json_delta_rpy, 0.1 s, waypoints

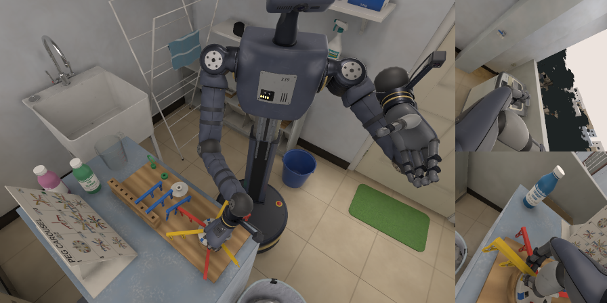R 559 -97 125, -20 2 -98, 75 -64 -17, 6, tips 15 35 124, 23 57 126, 5 57 125, -10 43 56, -22 42 51. L 516 247 656, 85 -52 4, -50 -80 34, 96, tips 15 12 123, 21 -106 124, 4 -106 125, -13 -107 122, -28 -104 102. Base. Camera 876 -25 1003, -64 -12 -76, -21 98 2

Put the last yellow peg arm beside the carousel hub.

{"right": {"position": {"x": -0.3, "y": 0.1, "z": -9.4}, "rotation": {"roll": 0.9, "pitch": -0.6, "yaw": -0.5}, "grip": 0.00, "thumb": {"thumb_x": 2.6, "thumb_y": 20.5, "thumb_z": -8.4}, "index": {"index_x": -1.4, "index_y": -11.7, "index_z": -4.3}, "middle": {"middle_x": -0.1, "middle_y": -9.8, "middle_z": -4.8}, "ring": {"ring_x": -0.1, "ring_y": 0.3, "ring_z": -0.2}, "little": {"little_x": 0.6, "little_y": -0.4, "little_z": 0.5}}, "left": {"position": {"x": 0.5, "y": -0.2, "z": -0.2}}, "base": {"forward": -0.1, "left": 0.0, "turn_left": 0.1}}
